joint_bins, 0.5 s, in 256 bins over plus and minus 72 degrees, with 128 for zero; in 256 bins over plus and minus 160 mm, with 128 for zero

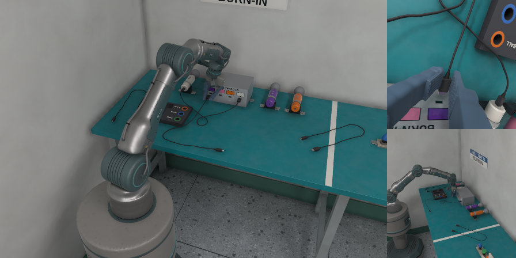R joints -15 46 68 15 68 -16, 664 235 833, -9 23 -97, -40 88 25, 15. Torso joints 16. Base. Camera -373 -735 1724, 55 57 -61, 71 -70 -1

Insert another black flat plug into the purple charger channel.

128 133 119 128 134 128 0 128 128 128 128
